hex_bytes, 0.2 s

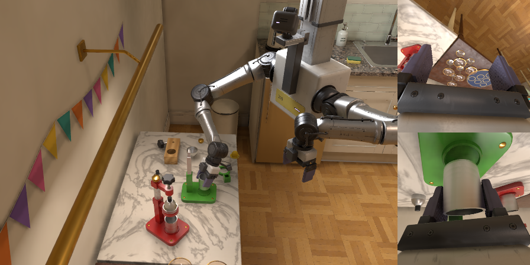R 22 1189 1296, -38 91 -19, 45 0 -89, 55. L 341 830 965, 0 100 0, 44 0 -90, 94. Base. Camera 2057, 0 57 82, 100 0 0

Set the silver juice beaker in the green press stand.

80483F853800800800869800800800800800800000800800800
